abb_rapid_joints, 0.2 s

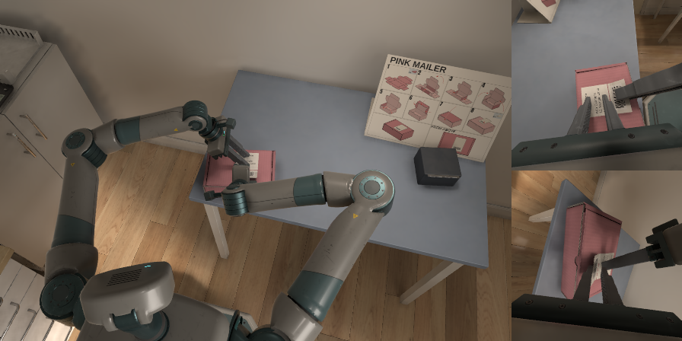R joints 104 27 -101 134 -129 85 12, 583 -42 103, 70 13 -71, 69 13 71, 20. L joints 89 27 -81 95 -84 69 -11, 645 -23 93, 9 -50 -86, -98 -18 0, 27. Torso joints 507. Base. Camera -22 -260 1207, 49 15 -86, 24 -97 -3
T_ROB_R: MoveAbsJ [104.5,26.6,-101.4,133.9,-129.2,84.6,11.8], vmax, fine, tool0;
T_ROB_R: g_MoveTo 20.1;
T_ROB_L: MoveAbsJ [89.5,26.7,-80.7,95.3,-83.8,69.2,-11.4], vmax, fine, tool0;
T_ROB_L: g_MoveTo 27.1;
Set_torso [507.2];
Set_base [0.0,0.0,0.0];

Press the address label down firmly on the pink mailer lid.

T_ROB_R: MoveAbsJ [105.1,26.7,-100.8,135.0,-128.0,85.4,12.4], vmax, fine, tool0;
T_ROB_R: g_MoveTo 20.0;
T_ROB_L: MoveAbsJ [89.0,26.5,-81.3,95.4,-84.8,68.9,-11.2], vmax, fine, tool0;
T_ROB_L: g_MoveTo 27.0;
